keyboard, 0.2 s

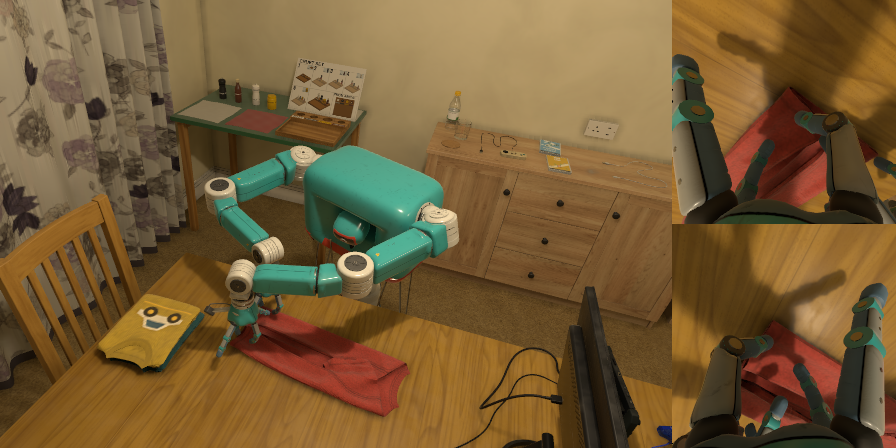R -133 1019 1025, -1 100 1, 83 1 -56, 36, tips 0 -25 123, 92 0 112, 0 24 123, -96 0 109. L -182 1011 901, 0 100 -1, -83 1 55, 36, tips 0 25 123, 96 0 108, 0 -25 123, -96 0 108. Base. Camera 1056, 4 56 83, 100 -7 0

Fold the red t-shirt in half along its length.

R> d3 f10 s1 e2 x1 L> a2 f11 e3
